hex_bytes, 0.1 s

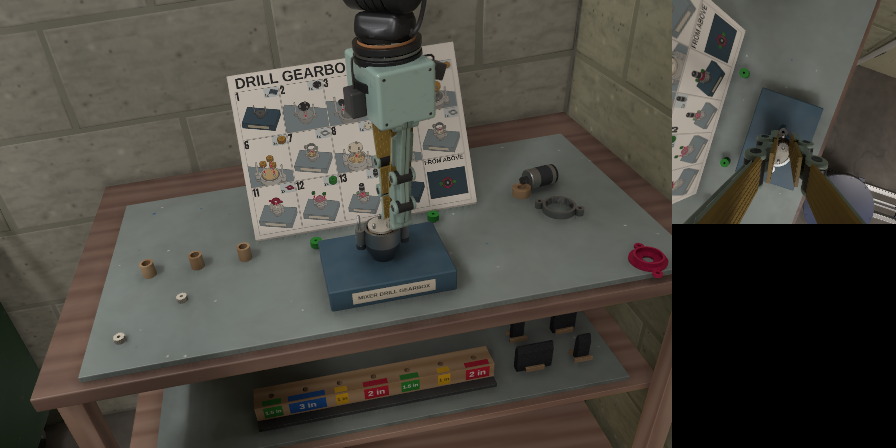R 40 498 755, 0 100 0, 33 0 -94, 19. Camera 637, -6 56 82, 99 11 0

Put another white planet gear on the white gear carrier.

7D77FA785800800800E45
